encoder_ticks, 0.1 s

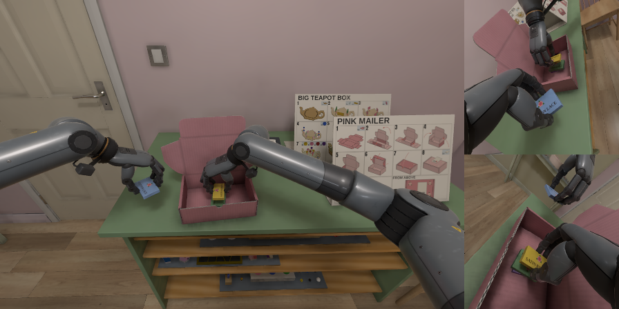R joints 65 39 -55 94 86 -62 -26, 595 34 869, 9 1 -100, 10 100 2, 33, tips 17 17 124, 25 65 125, 6 67 124, -14 64 120. L joints 55 88 -48 116 107 -55 -17, 553 235 930, 0 0 -100, -56 83 0, 42, tips 18 -17 123, 26 -76 125, 6 -75 124, -15 -72 121. Torso joints 548. Base. Camera 139 -2 1320, 82 -2 -57, -3 -100 0
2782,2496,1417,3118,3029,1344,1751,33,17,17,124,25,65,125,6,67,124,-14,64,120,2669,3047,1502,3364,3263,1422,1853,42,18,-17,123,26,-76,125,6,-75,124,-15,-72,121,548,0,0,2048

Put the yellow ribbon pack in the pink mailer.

2760,2488,1407,3111,3013,1366,1740,18,18,25,123,24,58,123,6,66,123,-14,64,121,2668,3048,1503,3364,3265,1423,1852,27,19,-27,122,26,-70,124,6,-71,124,-15,-71,121,548,0,0,2048
